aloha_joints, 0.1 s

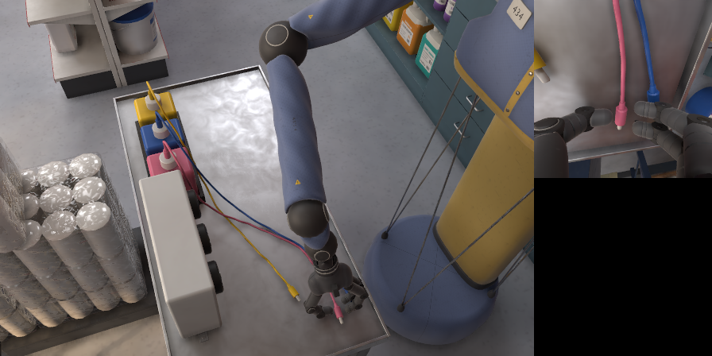R joints 68 10 -102 84 -57 -7 -13, 637 198 15, -14 30 -94, -98 10 18, 28, tips 0 -26 158, 15 25 160, -15 24 160. Torso joints 905. Camera 995 572 1275, -22 -54 -81, -92 38 0
[1.183, 0.183, -1.783, 1.473, -0.996, -0.121, -0.225, 0.18, 0.000, -0.026, 0.158, 0.015, 0.025, 0.160, -0.015, 0.024, 0.160, 0.905]

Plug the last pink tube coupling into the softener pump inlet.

[1.176, 0.180, -1.787, 1.462, -0.988, -0.124, -0.234, 0.19, 0.000, -0.026, 0.158, 0.015, 0.025, 0.160, -0.015, 0.024, 0.160, 0.905]
